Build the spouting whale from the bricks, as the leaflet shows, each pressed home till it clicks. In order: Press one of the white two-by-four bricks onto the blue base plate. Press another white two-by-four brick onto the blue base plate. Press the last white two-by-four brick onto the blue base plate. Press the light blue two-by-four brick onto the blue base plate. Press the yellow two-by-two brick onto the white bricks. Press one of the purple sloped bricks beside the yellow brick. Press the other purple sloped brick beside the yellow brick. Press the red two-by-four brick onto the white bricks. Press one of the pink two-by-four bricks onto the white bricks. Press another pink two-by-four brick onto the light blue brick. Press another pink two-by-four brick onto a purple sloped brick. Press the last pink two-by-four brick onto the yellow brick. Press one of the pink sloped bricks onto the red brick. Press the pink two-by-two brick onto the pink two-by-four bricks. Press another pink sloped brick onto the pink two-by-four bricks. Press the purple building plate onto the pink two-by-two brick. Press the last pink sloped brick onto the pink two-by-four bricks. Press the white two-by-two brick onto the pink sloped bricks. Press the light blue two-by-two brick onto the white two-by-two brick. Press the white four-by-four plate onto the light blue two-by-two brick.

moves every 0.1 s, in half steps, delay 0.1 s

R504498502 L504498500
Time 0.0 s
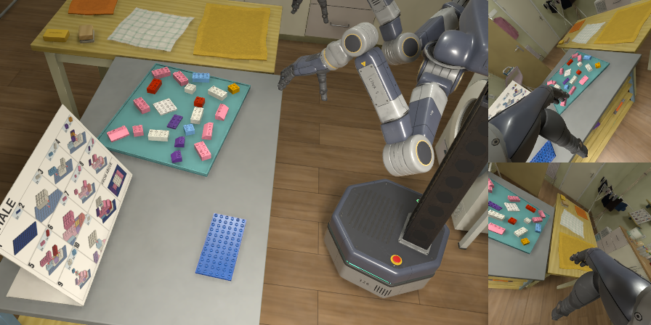C548 R566687588500600500414500550096t515488623i521606624m504606625r487607622l472604602e634689544 L552690490500600500586500450096t515512623i521394624m504394625r487393622l472396602e609688428

hold
R502492506500502504500
R498484512500504508500e494502510
R496474518500508510500e488504522 L502498502
R494466526498510514500e484506530
R492456532498510520500e482506536
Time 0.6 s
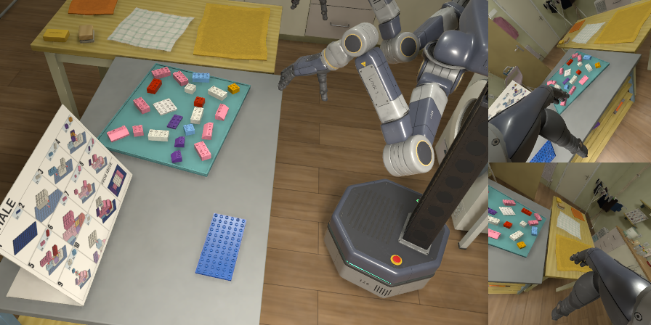C548 R565684590496600500415496553096t515488623i521606624m504606625r487607622l472604602e633689546 L552690489500600500586500450096t515512623i521394624m504394625r487393622l472396602e609688428

R494448534500512522500e480506542
R494442536502514524500e480508548
R496436538502514528500e478508558
R498432538502512530500e480510564
R498434536502510530500e482510572
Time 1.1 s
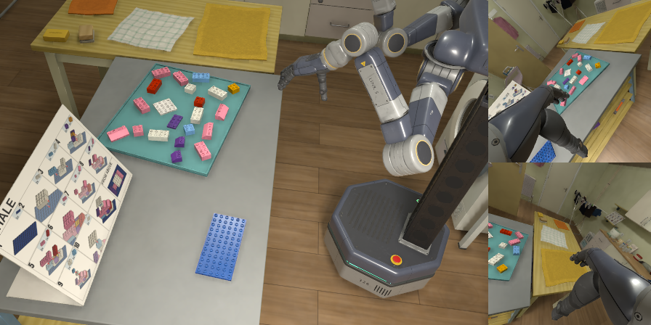C548 R561669600474597503425478563096t515488623i521606624m504606625r487607622l472604602e627691559 L552690490500600500586500450096t515512623i521394624m504394625r487393622l472396602e609688428

R500436530504510528500e484508580
R502442524504508526500e488508586
R502452518506506524500e494510590
R502466514506504522500e502512596
R502482508506502516500e508510596
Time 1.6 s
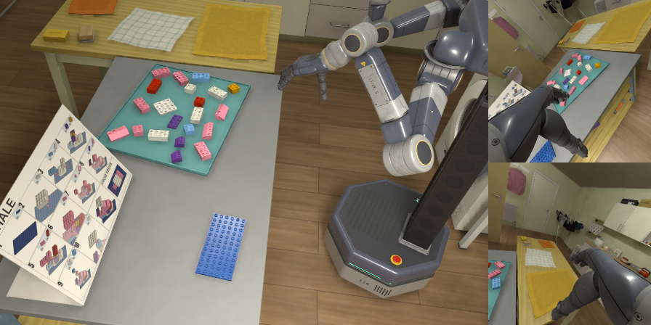C548 R559652607451586511439457567096t515488623i521606624m504606625r487607622l472604602e624693582 L552690490500600500586500450096t515512623i521394624m504394625r487393622l472396602e609688428

R502498506506500510500e514508594
R500518504504498504500e522508594
R498538504504498500500e530506596
R500558508502500494500e536506592
R504576512498500488500e540502586
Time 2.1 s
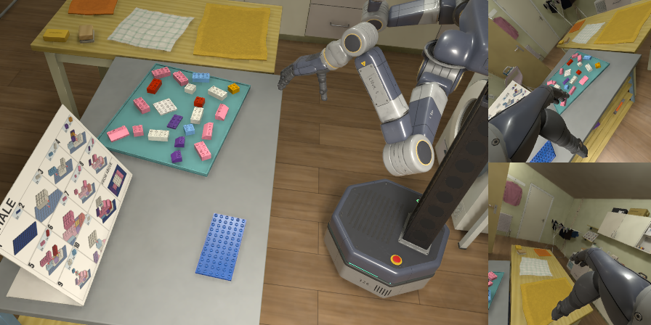C548 R558655609444582516443449565096t515488623i521606624m504606625r487607622l472604602e629696608 L552689490500600500586500450096t515512623i521394624m504394625r487393622l472396602e609688427

R510592518496502482500e546504580
R516604524494504478500e550504574
R524610528492506476500e552502568
R534614532492508476500e554502562
R542614534490510474500e554500556
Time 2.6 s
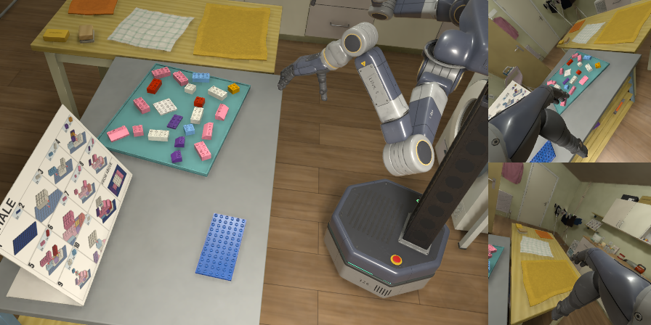C548 R561678614458589515438460568096t515488623i521606624m504606625r487607622l472604602e642697630 L552690490500600500586500450096t515512623i521394624m504394625r487393622l472396602e609688427

R546612534488512474500e552500548
R552604532488514474500e548500540
R554596530488514476500e544500532
R554584528488514478500e542498528
R552572522490512480500e536498522
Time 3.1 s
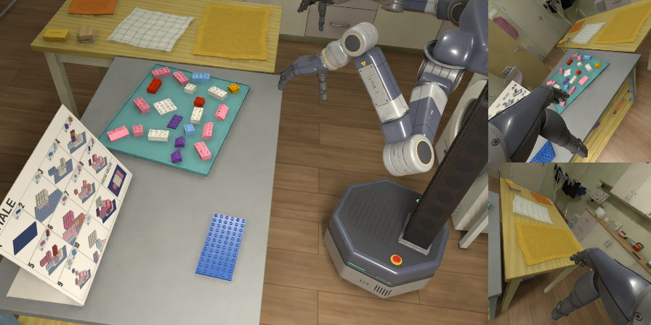C548 R575713623484598507440484579096t515488623i521606624m504606625r487607622l472604602e657697643 L552690490500600500586500450096t515512623i521394624m504394625r487393622l472396602e609688427

R548558518492510482500e528500516
R540546514494510486500e522500512
R530532510496508490500e516498510
R518518506496504494500e510498506
R508506502
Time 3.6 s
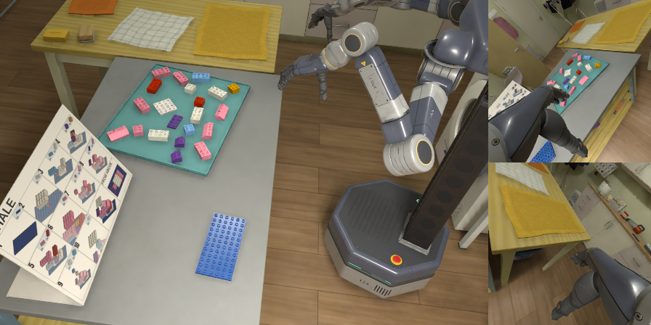C548 R587728627499600501448499585096t515488623i521606624m504606625r487607622l472604602e665697647 L552690490500600500586500450096t515512623i521394624m504394625r487393622l472396602e609688427

R504500502
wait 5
R504498500
hold
hold
hold
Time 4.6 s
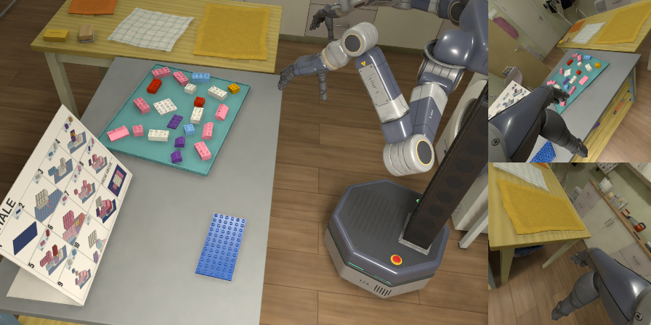C548 R588729627500600500448500585096t515488623i521606624m504606625r487607622l472604602e666697648 L552690490500600500586500450096t515512623i521394624m504394625r487393622l472396602e609688427

Re500478508
Re500450516
Re502438518
Re500432514
Re498428510
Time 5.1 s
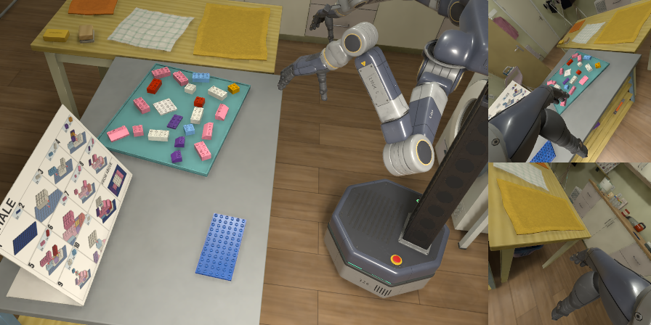C548 R588729627500600500448500585096t515488623i521606624m504606625r487607622l472604602e666688651 L552689490500600500586500450096t515512623i521394624m504394625r487393622l472396602e609688427

Re498430506
Re496438502
hold
hold
hold
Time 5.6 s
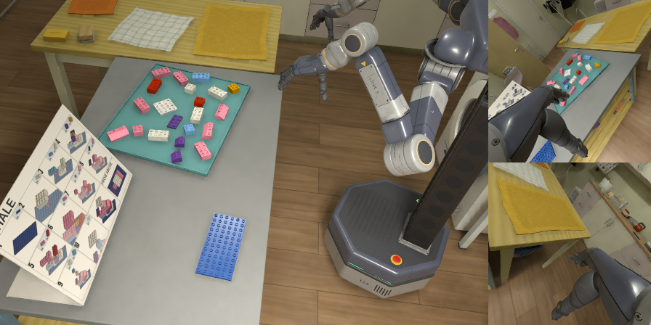C548 R588729627500600500448500585096t515488623i521606624m504606625r487607622l472604602e665672652 L552690490500600500586500450096t515512623i521394624m504394625r487393622l472396602e609688427

hold
B502502503
B507507508
B513515516
B518522524
B524528531
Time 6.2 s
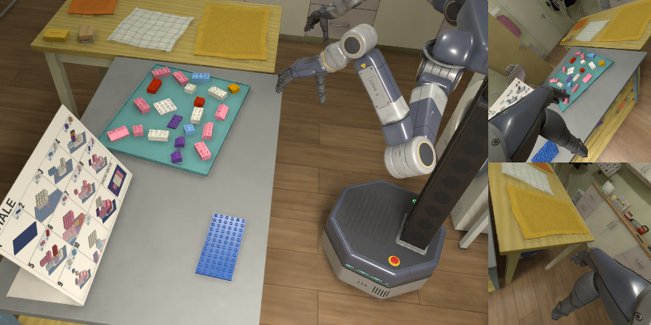C548 R580729623500600499445500583096t515488623i521606624m504606625r487607622l472604602e658673650 L548689484500600500588500453096t515512623i521394624m504394625r487393622l472396602e607688424

B529534537
B532539542
B535543547
B538547551
B540550554
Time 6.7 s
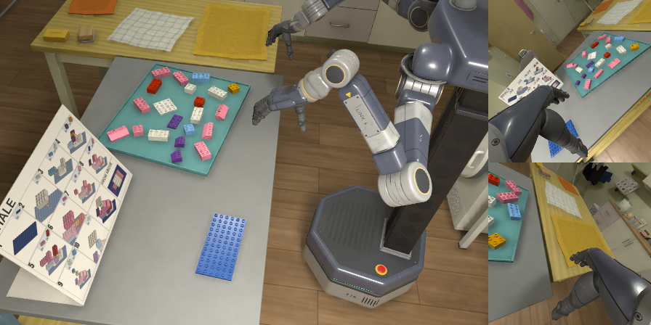C548 R541729594500600500432500574096t515488623i521606624m504606625r487607622l472604602e617673635 L531689451500600500595500468096t515512623i521394624m504394625r487393622l472396602e600688404

B542551556
B542552557
B542552557
B541551556
L506498500 B540549554
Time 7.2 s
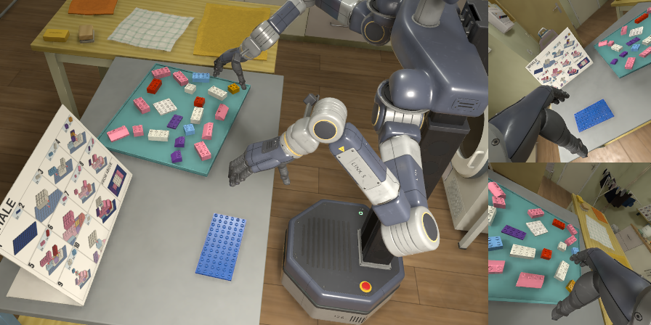C548 R496729545500600500418500557096t515488623i521606624m504606625r487607622l472604602e562673602 L518690404500600500599500489096t515512623i521394624m504394625r487393622l472396602e596688373

B538546550
B535542546
B531537541
B526532535
B522526529
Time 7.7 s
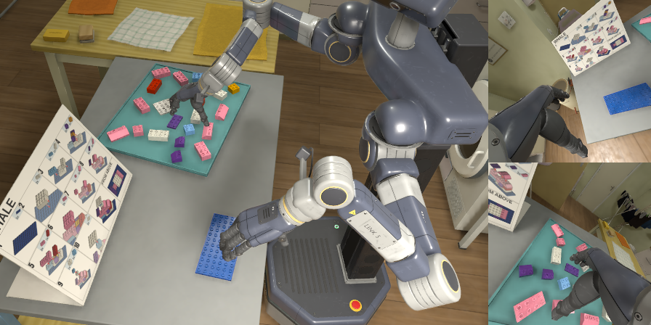C548 R468729498500600500409500541096t515488623i521606624m504606625r487607622l472604602e521672565 L515690363500600501600499507096t515512623i521394624m504394625r487393622l472396602e597688346

B517520522
B511513514
B505506506
hold
hold
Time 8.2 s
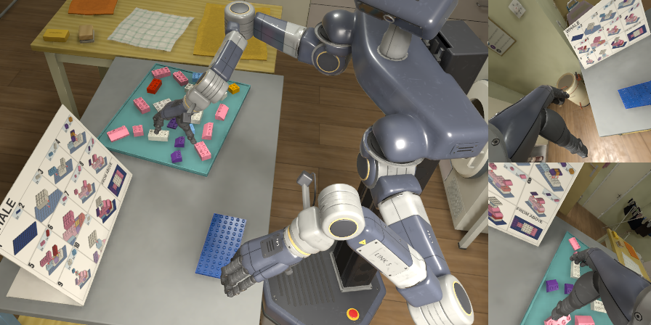C548 R460729481500600500407500536096t515488623i521606624m504606625r487607622l472604602e507672548 L515690349500600501599500513096t515512623i521394624m504394625r487393622l472396602e599688335

hold
hold
hold
hold
hold
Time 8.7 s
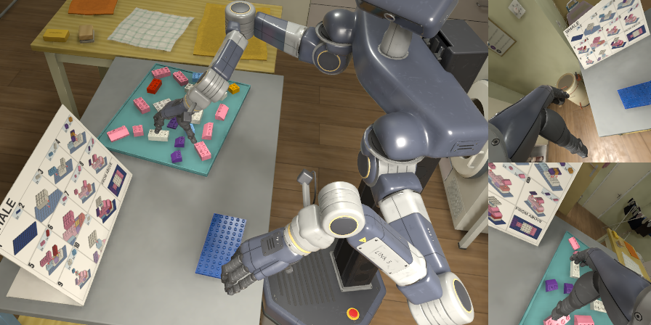C548 R460729481500600500407500536096t515488623i521606624m504606625r487607622l472604602e507673548 L515690350500600500599500513096t515512623i521394624m504394625r487393622l472396602e599688335

hold
hold
Rr500497501
Ri501500500m501500500r500476499l501488505
Ri502500500m502500500r501442481l505457504
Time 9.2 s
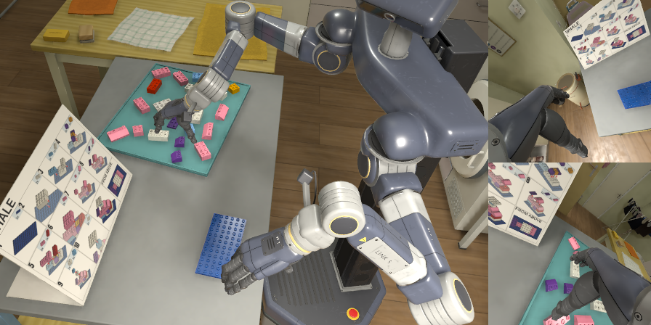C548 R461729481500600500407500536096t515488623i521606624m504606625r487604622l472604602e507673548 L516690350500600500599500513096t515512623i521394624m504394625r487393622l472396602e599688335

Ri502500500r502441455l507438480
Rr503464451l505451456
Rl503479459
hold
Rl500501492
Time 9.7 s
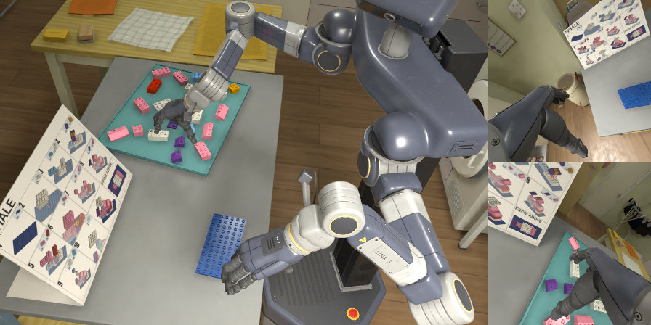C548 R461729481500600500407500536096t515488623i523606624m506606625r490540571l479538566e507673548 L516690350500600500599500513096t515512623i521394624m504394625r487393622l472396602e599688335

R502500506t500505501i500491501m500494500r500500495l500501495
R506502518500498500500t500512501i500485501m500488500
R510504536500496500500t500512501i501486500m500488500
R516508562500492500500t500513500i501489500m500488500
R520512584500490500500t500512500i500488500m500488500e558500582
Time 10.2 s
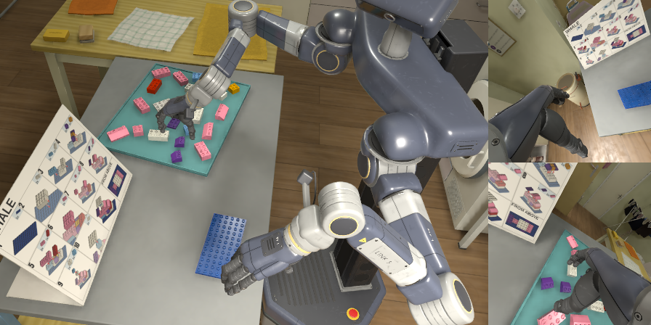C548 R462730487500600500406500534077t515500624i524590625m506594625r490540566l479539559e509673552 L515690350500600500599500513096t515512623i521394624m504394625r487393622l472396602e599688335

R522514596500490500500t500513500i500487500m500488500e572496586
R524514598500488500500t500512500i500495500m500488500e582498580
R524514596500488500500t500504500i500496500m500495500e590500576
R524514594500490500500t500503500m501495500e594502566
R522514590500490500500t500499500i500499500m501499500e592500554
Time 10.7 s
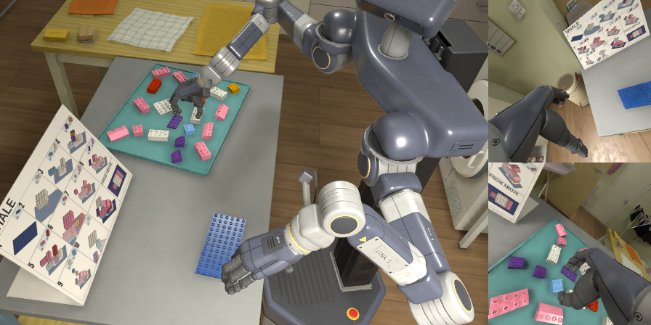C548 R468734513500600500403500523048t515515624i524577625m506579625r490540566l479539559e530673574 L516689350500600500599500513096t515512623i521394624m504394625r487393622l472396602e599688335

R518514582500490500500t500507499i500496499m500495499r500500499l500500499e584498542
R516516564500492500500t500501500i500499500m500499500r500501500l501500500
R512518546500494500500t500510499i499495500m500495499r500500499l500500499
R508522526t500499500i500501500m500501500r500500501l500500501
R504522510500498500500
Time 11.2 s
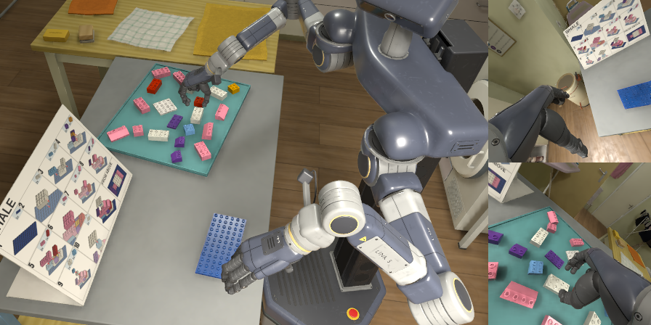C548 R472739531500600500401500516037t515521624i523573625m506574625r490540565l479539559e551674584 L516689350500600500599500513096t515512623i521394624m504394625r487393622l472396602e599688335

R502514502
R502506502
R502502500
hold
hold
hold
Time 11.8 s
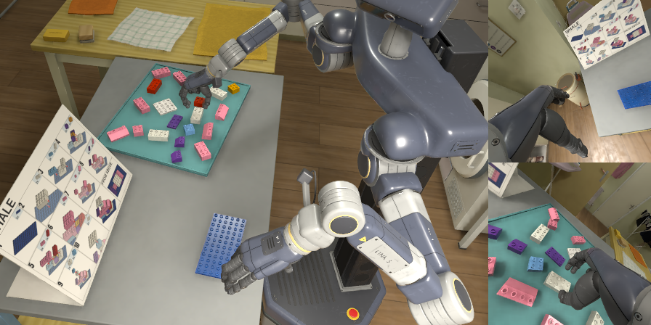C548 R472742531500600500401500515043t515518624i524575625m506576625r490540566l479539560e552676584 L515689350500600500599500513096t515512623i521394624m504394625r487393622l472396602e599688335

hold
R502516500
R502532502
R500540502e498524498
R500540502500502502500e498522498
R502528500
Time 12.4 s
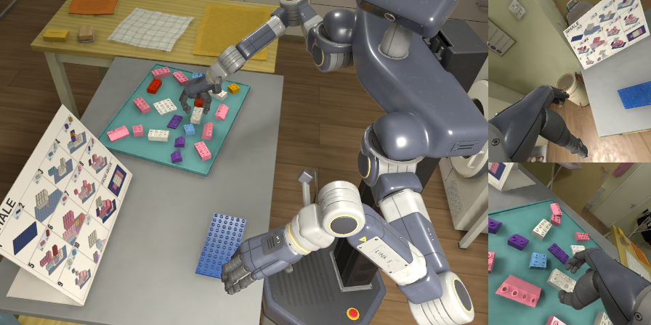C548 R472749532500600500401500515043t515518624i524575625m506576625r490540566l479539560e552680584 L515689350500600500599500513096t515512623i521394624m504394625r487393622l472396602e599688335

R502512500
R502504502
hold
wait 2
Rt500504500i500496500m500496500
hold
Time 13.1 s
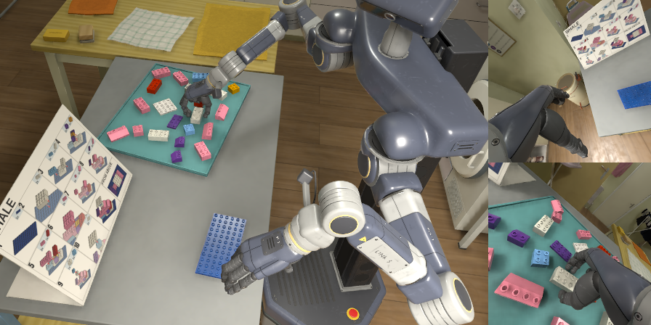C548 R472752532500600500401500516043t515518624i524575625m506576625r490540566l479539560e552683584 L515690350500600500599500513096t515512623i521394624m504394625r487393622l472396602e599688335

R502498502t500504500m500496500
Rt500504500i500496500m500496500
Rm500496500
Rt500503500i500496500m500496500
Rt500503500i500496500m500496500
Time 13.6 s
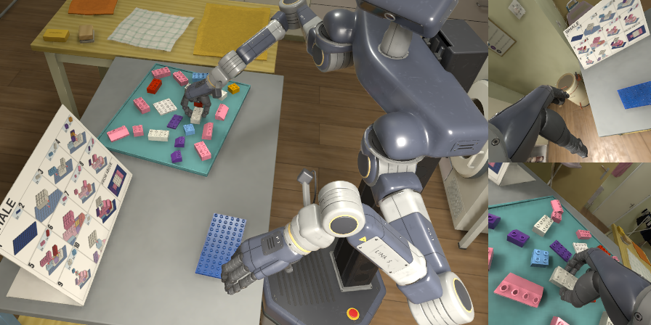C548 R472752532500600500401500516031t515523624i524569625m506569625r490540566l479539560e552682584 L515689350500600500599500513096t515512623i521394624m504394625r487393622l472396602e599688335

Rt500499500m500501500
Rt500505499i500499500m500498499r500500499
Rt501515497i499495499m500494498r500500497l500500498
Rt502525493i499491497m499489496l501500497
Rt502524493i498489497m499489496r500500497
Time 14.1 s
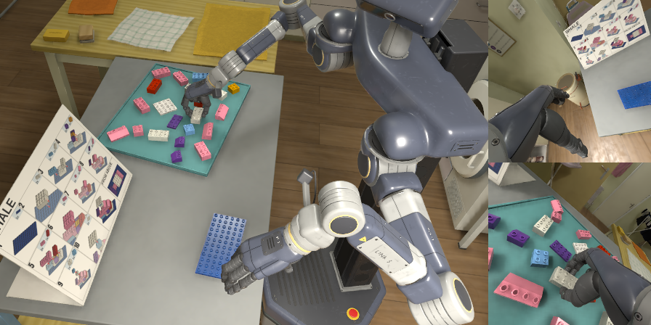C548 R472752532500600500401500516027t515525624i524567625m506568625r490540565l478539559e552682584 L515689350500600500599500513096t515512623i521394624m504394625r487393622l472396602e599688335

R502490500t502525492i498487496m499487495r500500497l501501497
R502474500t502524492r500500497
R502460494m500487496r500500497l500500498
R506450482r500500497l500500498
R510456458e470474492
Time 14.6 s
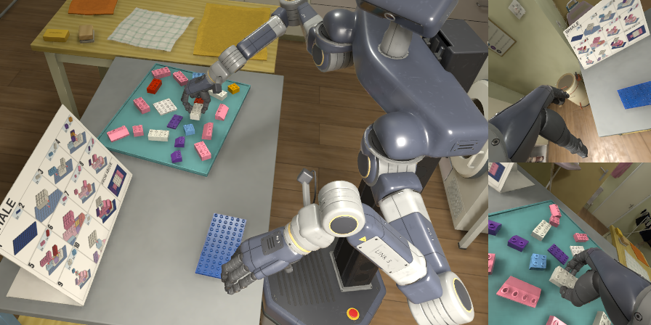C548 R472747531500600500401500516026t515526624i523567625m506567625r490540561l479540555e552680584 L515689350500600500599500513096t515512623i521394624m504394625r487393622l472396602e599688335

R514474426r500501497l500501498e444494480
R518490406e426512468
R518500400500502500500e416520458
R520504398r499501499l500501499e410524444
R521504396e410526434
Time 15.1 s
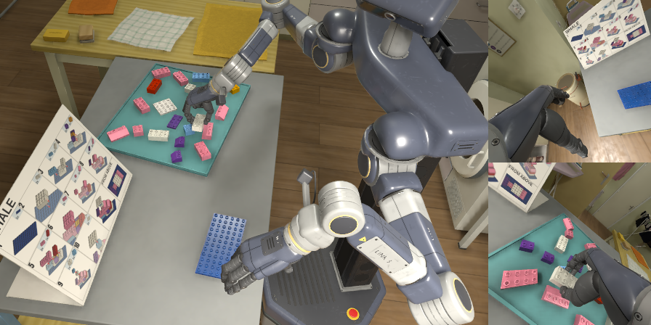C548 R476741508500600500401500517026t515526624i523567625m506567625r491541557l479541552e536679578 L515690350500600500599500513096t515512623i521394624m504394625r487393622l472396602e599688335

R520504398500502500500e412522424
R520504398r500502499l500501499e416520414
R520502398e426522408
R520504398e434518398
R520504398500502500500e443520394
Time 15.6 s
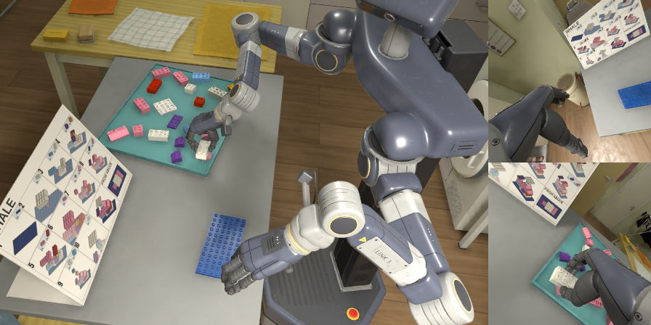C548 R481742479500600500402500518026t515526624i523567625m506567625r490543556l478542551e513686556 L515689350500600500599500513096t515512623i521394624m504394625r487393622l472396602e599688335

R520504398e453518392
R520502398e463512390
R520502398498500500500e473508392
R522504400e485512392
R522504400500502500500e493510390
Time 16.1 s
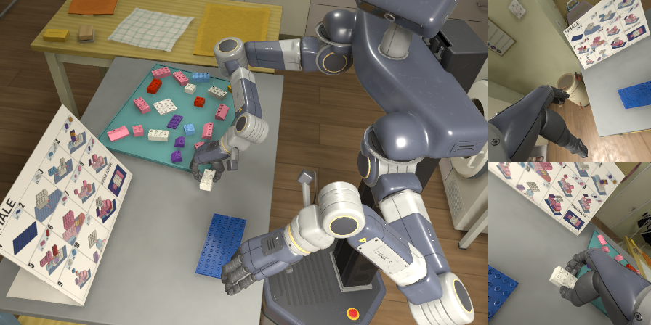C548 R486744450500600500402500519026t515526624i523567625m506567625r490543556l478542551e501689525 L515690350500600500599500513096t515512623i521394624m504394625r487393622l472396602e599688335

R520502400e499500392
R520502400e509502394
R520502400498500500500e518500398
R520504404e524496402
R516504414e528498412
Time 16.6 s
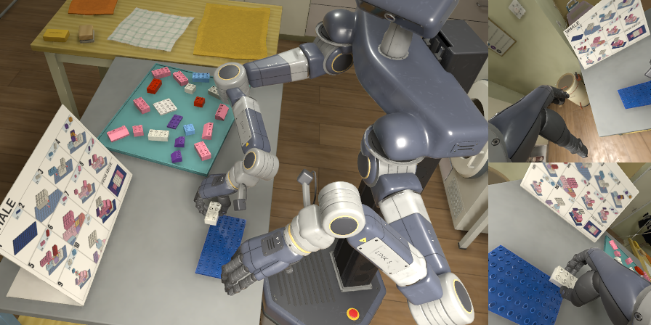C548 R491745421501600501402500521026t515526624i523567625m506567625r490543556l478542551e502691495 L515690350500600500599500513096t515512623i521394624m504394625r487393622l472396602e599688335

R514508430498502502500e528500430
R510512450
R506518472
R504518490
R502512500t501524493i499488497m499487495
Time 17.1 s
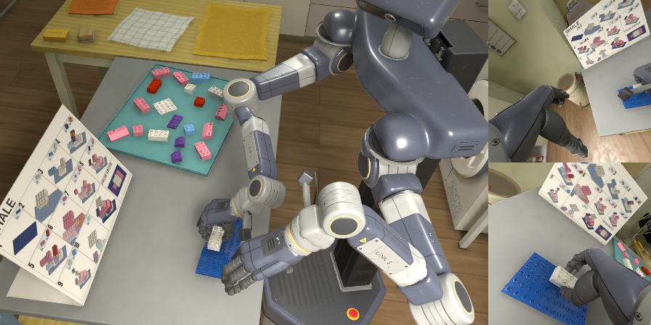C548 R494749406500600500402500522026t515526624i523567625m506567625r490543556l478542551e508691478 L516690350500600500599500513096t515512623i521394624m504394625r487393622l472396602e599687335

hold
hold
R502500502
hold
hold
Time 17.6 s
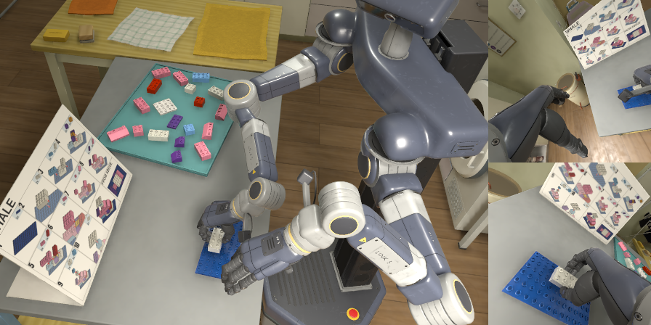C548 R494750406500600500402500521026t515526624i523567625m505567625r490543556l478542551e509692478 L516690350500600500599500513096t515512623i521394624m504394625r487393622l472396602e599688335

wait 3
R500500506
R500504508
R500506506
R502504504
R502504502
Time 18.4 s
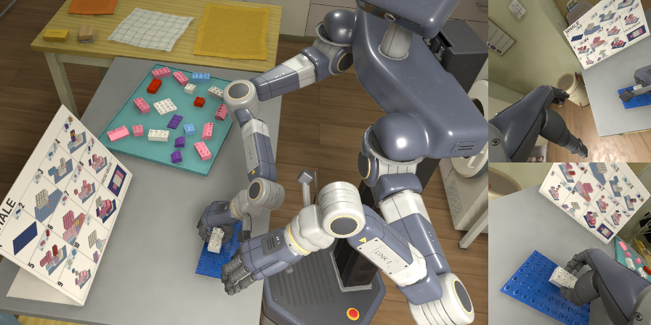C548 R493751407500600500402500521026t515526624i523567625m505567625r490543556l478542551e508693479 L515690350500600500599500513096t515512623i521394624m504394625r487393622l472396602e599688335

R502504502
R502504502
hold
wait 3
R500512502500500498500t502531488i498485495m500484493
R500522502t502533487i498484495m500483493
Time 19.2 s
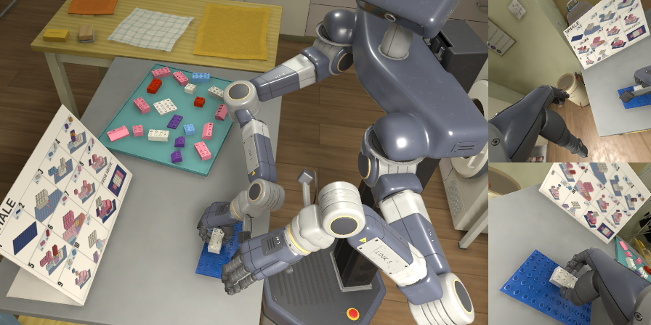C548 R494752407500600500402500521026t515526624i523567625m505567625r490543556l478542551e509693479 L516690350500600500599500513096t515512623i521394624m504394625r487393622l472396602e599688335

R502528504
R502532504500500498500
R502532504500500494500t504534487m500484494
hold
R502522502
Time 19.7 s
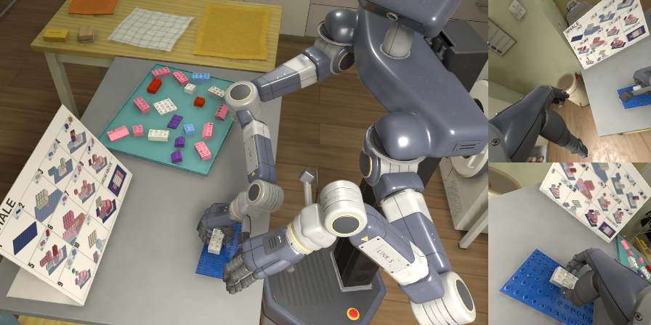C548 R493754407500600499402501522025t514525624i523566625m506566624r490543556l478542551e509694479 L516689350500600500599500513096t515512623i521394624m504394625r487393622l472396602e599688335

R504512502502498500500e500496496
R504508502502498502500
R502504502
R502502502
hold
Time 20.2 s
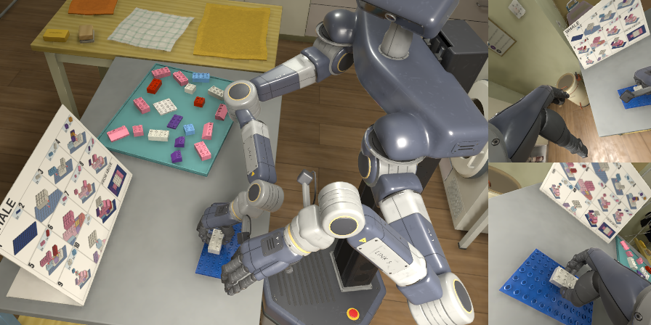C548 R493753407500600500402500521026t515526624i523566625m507566624r490543556l478542551e509693479 L515690350500600500599500513096t515512623i521394624m504394625r487393622l472396602e598688335

hold
R502502502t502518495i499492498m499492497
R502500502t500499500i500499500m500499500
R502498502t500498500i500501500m500501500
R502494502t500498500i500503500m500503500
R502480504t500498500i500504500m500504500
R502464506t500493500i500508500m500508500r500499502l500499501
